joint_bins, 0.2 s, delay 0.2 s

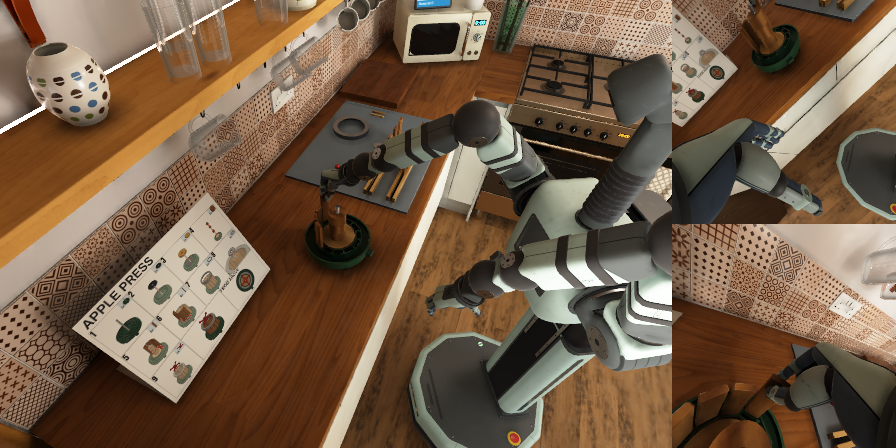R joints 141 -12 -21 104 4 -5 66, 582 -339 165, 31 10 -95, 44 -90 5, 1, tips 13 28 105, 14 46 106, 5 38 53, -9 36 47. L joints 168 3 29 139 1 -17 0, 304 55 160, -40 5 -92, -80 47 37, 81, tips 13 10 103, 18 -89 104, 3 -89 105, -11 -90 102. Torso joints 783. Base. Camera 609 457 941, -5 -66 -75, -100 9 -1

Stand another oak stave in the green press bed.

126 128 130 128 132 129 129 0 128 128 128 128 128 128 128 128 128 128 128 128 128 128 128 128 128 127 128 255 128 128 128 128 128 128 128 128 128 128 128 128 128 128 128 128
